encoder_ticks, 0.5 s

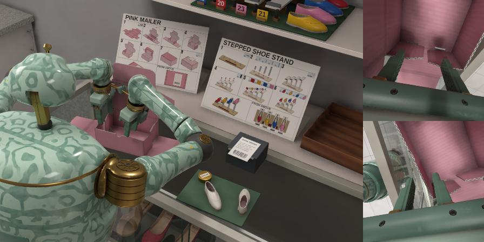R joints 81 20 -65 102 120 -120 36, 460 -15 115, 3 24 -97, 99 -15 -1, 32. L joints 94 29 -83 91 124 -116 13, 522 135 91, 2 0 -100, -100 -6 -2, 66. Torso joints 315. Base. Camera -617 -700 1105, 73 33 -60, 42 -91 2
2971,2274,1303,3206,3409,688,2457,32,3112,2383,1101,3079,3459,729,2195,66,315,0,0,2048

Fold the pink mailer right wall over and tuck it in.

3084,2395,1194,3208,3482,698,2895,43,3097,2378,1102,3065,3454,734,2179,67,315,0,0,2048
